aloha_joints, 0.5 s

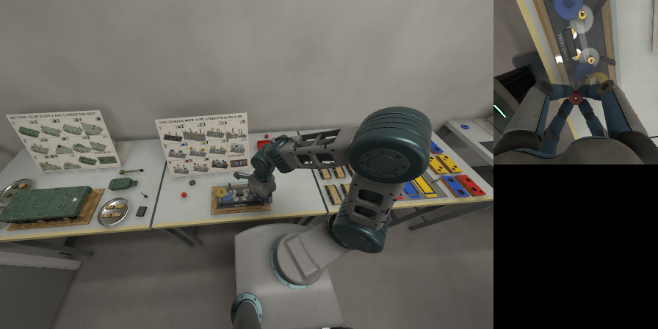R joints 69 -120 12 128 0 40 110, 310 79 95, 0 0 -100, 51 -86 0, 19, tips 0 -19 157, 19 0 157, 0 19 157, -19 0 158. Torso joints 573. Base. Camera 12 158 755, 58 -4 -82, -7 -100 0
[1.202, -2.090, 0.216, 2.229, 0.001, 0.698, 1.922, 0.12, 0.000, -0.019, 0.157, 0.019, 0.000, 0.157, 0.000, 0.019, 0.157, -0.019, 0.000, 0.158, 0.573, 0.000, 0.000, 0.000]

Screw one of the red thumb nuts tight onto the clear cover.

[1.260, -2.130, 0.241, 2.190, 0.000, 0.714, 2.908, 0.15, 0.000, -0.022, 0.158, 0.022, 0.000, 0.157, 0.000, 0.023, 0.158, -0.023, 0.000, 0.158, 0.574, 0.000, 0.000, 0.000]
